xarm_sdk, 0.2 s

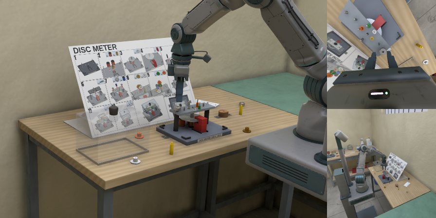R 490 224 142, 1 0 -100, -80 61 -1, 31. Base. Camera -737 1322 631, 73 -61 -31, -63 -78 5
arm.set_servo_cartesian([489.5, 223.5, 141.8, -179.5, 0.3, -127.2])
arm.set_gripper_position(242)
base.move(0.0, 0.0, 0.0)

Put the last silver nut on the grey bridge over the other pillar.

arm.set_servo_cartesian([497.1, 193.4, 168.7, -179.5, 0.3, -120.5])
